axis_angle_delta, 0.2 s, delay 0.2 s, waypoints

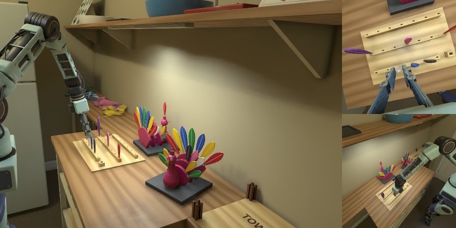R 414 437 951, 20 1 -98, 4 -100 0, 24. Base. Camera 138 -910 1436, 47 84 -27, 87 -48 3

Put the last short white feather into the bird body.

position: 0.0 0.0 0.4; rotation: -1.00 -0.04 0.03 0.3; gripper: 0.0
base: 0.0 0.0 0.0
